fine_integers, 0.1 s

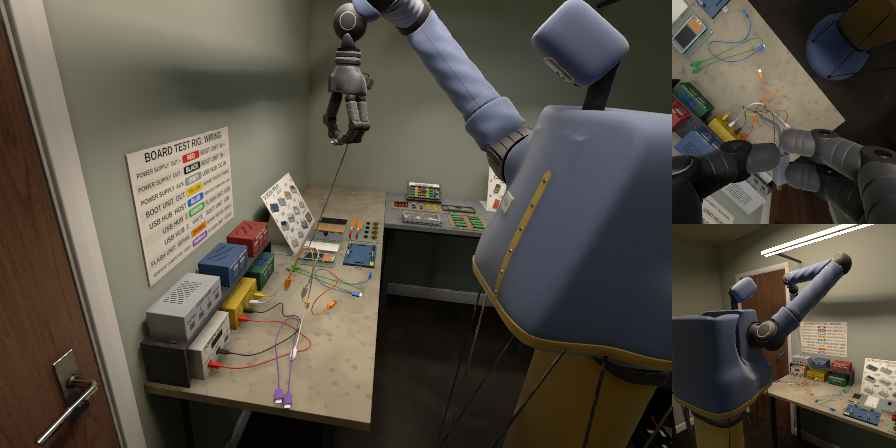R 559 -126 589, 0 1 -100, -64 77 0, 0, tips 0 -15 160, 15 5 161, -15 12 160. Base. Camera 532 771 739, 4 -92 -38, -100 -6 5
55936,-12592,58925,-10744,29474,86,43,0,-1463,16014,1517,495,16143,-1517,1165,15965,0,0,0

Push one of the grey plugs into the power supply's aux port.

56014,-12622,58820,-10757,29486,58,0,0,431,14699,1517,-1061,15169,-1517,-115,15261,-1,4,-2
